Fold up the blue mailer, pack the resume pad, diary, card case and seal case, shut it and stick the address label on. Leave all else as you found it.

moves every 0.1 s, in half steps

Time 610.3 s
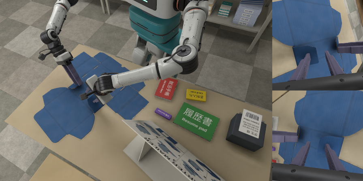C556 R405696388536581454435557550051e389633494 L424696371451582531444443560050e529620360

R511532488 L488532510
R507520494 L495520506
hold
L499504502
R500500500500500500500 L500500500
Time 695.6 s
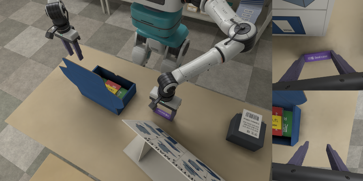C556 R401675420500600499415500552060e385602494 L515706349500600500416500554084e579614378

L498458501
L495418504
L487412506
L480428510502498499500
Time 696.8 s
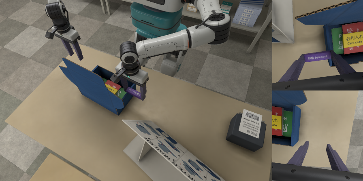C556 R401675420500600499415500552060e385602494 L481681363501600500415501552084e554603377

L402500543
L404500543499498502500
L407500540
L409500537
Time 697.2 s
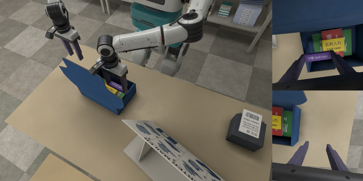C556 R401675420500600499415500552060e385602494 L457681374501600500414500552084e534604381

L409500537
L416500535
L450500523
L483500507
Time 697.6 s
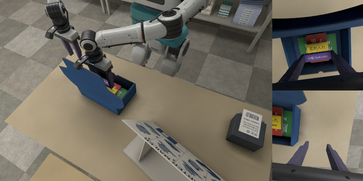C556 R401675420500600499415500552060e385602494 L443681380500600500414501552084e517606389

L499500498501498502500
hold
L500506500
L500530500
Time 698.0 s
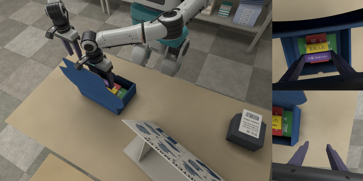C556 R401675420500600499415500552060e385602494 L443682380500600500414500551084e518607388

L500556500e496520501
L500564500
L500554500
L500538500
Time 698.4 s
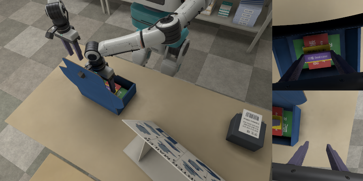C556 R401675420500600499415500552060e385602494 L443694380500600500414500551084e516612389

L500524500500502500515
L500510500
hold
hold
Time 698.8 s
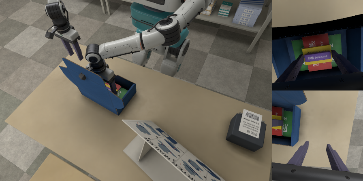C556 R401675420500600499415500552060e385602494 L443697380500600500414500552099e516614389

hold
hold
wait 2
R500500500502500499540 L500456500
R500500500502500499540 L500416500498500501529
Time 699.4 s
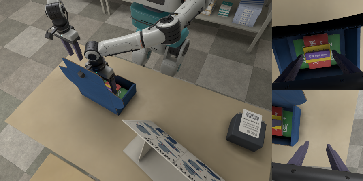C556 R401675420500600500415500552060e385602494 L443693380500600500414500552099e516612389

R500500500500500500540 L503410497494504502500
R500500500498500501540 L508424491492510502500
R500500500500500500540 L514430485490514503500
R500500500500500500540 L519432480489514505500
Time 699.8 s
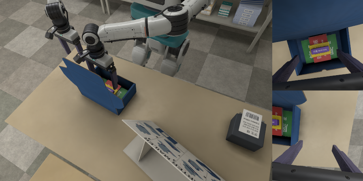C556 R401675420500600500415500552100e385602494 L445673378497600493419501558128e521601387

R500500500500500500528 L526436474491512505500
R502494493499498502500 L532440468490512503500
R510470462493488506500 L539446462490512503500
R517444428487478512500 L545450456490512503500
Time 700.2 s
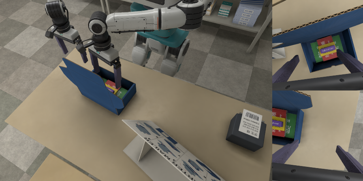C556 R402670414497600496411499547128e386601491 L453660370493599486424504565128e531594384

R520434413484474515500 L553458447491512505500
R522434410481474514500 L557466444489514505500e571480486
R519432409481474514500 L562476440488514503500
R518436418483476513500 L562482440490510503500
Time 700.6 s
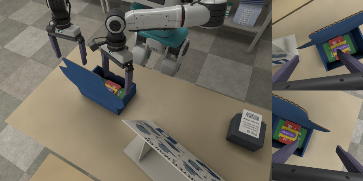C556 R406657397489598483405495531128e393594480 L464654359488597480431506572128e547590381

R512462449488484510500 L539492462494506502500
L511498486
hold
L498500501
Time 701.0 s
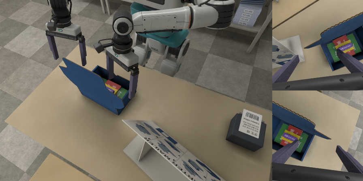C556 R408652390487596477403492524128e395593477 L469653354486596478433508574128e553590380

R498502494 L496504495
R489516468499498502500 L476516474498504501500
R479532442499496502500 L454528457496508499500
R480526445499496502500 L457524458496508499500
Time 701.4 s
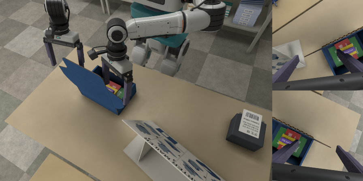C556 R405657382486596477403491522128e398595473 L463657348486596477435509576128e547593380

R491508463497496503476 L469508474496504501476
R511498480 L477498498
R524500489500502500472 L478500517500500500472
R520504498503512495500 L489504518506490500500
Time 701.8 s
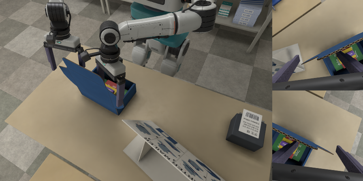C556 R407657378485596476403491522128e401596468 L458657347486596476436510576124e541594381

R512504507505522490468 L500504515511478501471
R507502510507526488500 L506502513515472500500
R510504512509528487484 L506502513516470497484
R507504508507526490500 L505504509512474499500
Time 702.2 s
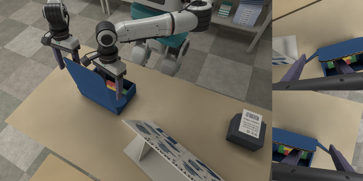C556 R409657380490598484409497541081e403597465 L459657351491598484421503562080e537595382

R510504505506522492500 L500504508510480499500
R507504504506520492500 L500504508508480500500
R507502502504518493465 L498504507506480500465
R506502500501520496500 L497502505504478501500
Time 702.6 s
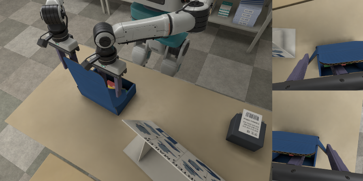C556 R410658381493599489416500554049e406597463 L459658352494599489413500550048e535595382

R510500497499520496460 L495500506502480501460
R505500496499510498470 L495500504502490501471
R501500496500498500475 L494500500500502500476
R499500496500492500500 L498500499500506500500
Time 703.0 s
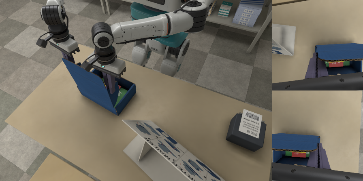C556 R411658381493599490418501558002e406597462 L458658353494599490411500545002e534595383

R496500501500494500500 L501500498500506500500
R499500502500496500500 L504500499500506500500
R499500504496496501500 L504500501497504503500
R504504513486498508500 L509502510486502508500
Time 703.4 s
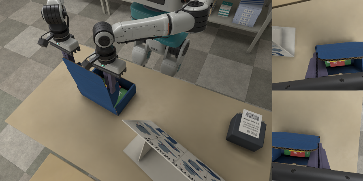C556 R411658382492599487416500555002e405597463 L459658353493599487413500549002e535595382

R509506522475500516500 L516506518475500516500e569480486
R515510531470502517500e453482566 L520510527470498519500e576476490
R516512535470502517500 L524512531470498519500
R516514533472502517500 L521512529472498517500
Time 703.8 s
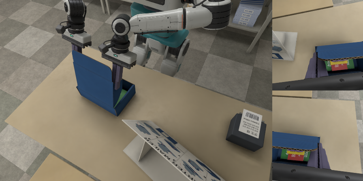C556 R415660387480592467416501554002e395594477 L462660358480593467413499549002e550591380

R515514529473502516500 L520514525475498516500
R512518526475500514500 L517518524475500516500
R511520524475500514500 L517520522475500514500
R511520524475502514500 L516520520475498516500
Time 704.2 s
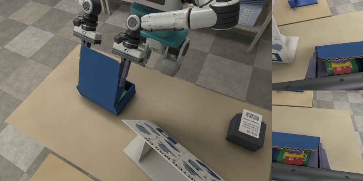C556 R418663393469580449416502554002e391594483 L466664364469580449413499550002e557591380

R511522524475502514500 L516522518475498516500
R511524522475500514500 L516524518475498516500
R510524520477500513500 L513524517477498515500
R504514513483500507500 L507514510486500510500
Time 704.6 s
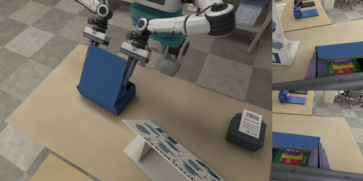C556 R421668397460564434416502554002e390600483 L468668368460564434413497550002e555596378

hold
hold
hold
L501500496500498500516
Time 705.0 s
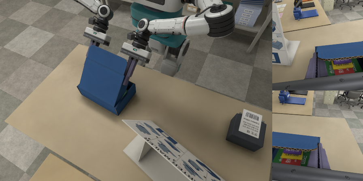C556 R421669398460563434416502553002e390600482 L469669369460563434414498550002e555596378

L500500494
hold
L502496499
R500500500498500499500 L514472519
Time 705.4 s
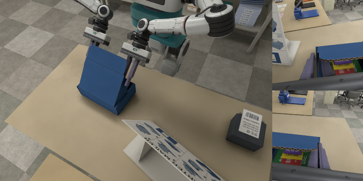C556 R421669398460563434416503554002e390600483 L469668369460563434413498550018e555596378

L528450538
L546460516
L552482485502500499500e569486507
L534490475510502493500
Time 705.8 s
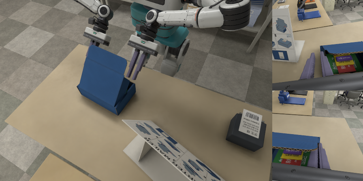C556 R421669398460563434416503554002e390601483 L478661371460563434413497550018e565591380

L508484479519502486500
L491476478522502483500
L486472475524502483500
L484474473524502483500
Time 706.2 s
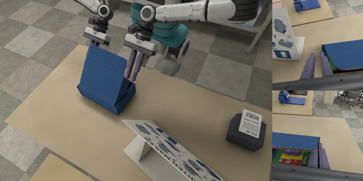C556 R421669398460563434416503554002e390601483 L477656365469579448414500551018e570586382

L483480476525502484540
L477486484525502484540
L467494493527500484540
L455496503527500484540
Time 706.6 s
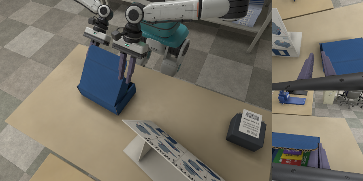C556 R421669398460563434416503554002e390601483 L471653363479591465414500552036e562584382

L448500509525500484540
L442510515523500487540
L437522519519500488540
L435536519518500489540
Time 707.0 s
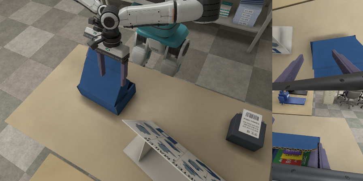C556 R421669398460563434416503554002e390601483 L457656366489598482415500552108e542587383

L435548521518500491530
L447550518518500491500
L464546511516500491500
L483536505509500495500
